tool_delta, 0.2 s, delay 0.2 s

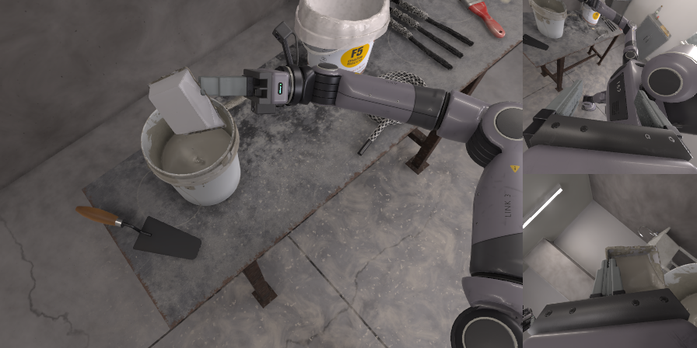R -128 474 386, -93 -31 -19, -36 65 67, 2. L -68 342 -285, 44 54 71, 89 -35 -29, 94. Camera 819, -8 90 43, 100 8 0

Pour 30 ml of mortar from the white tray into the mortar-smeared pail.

R517489502502504503498 L500500500
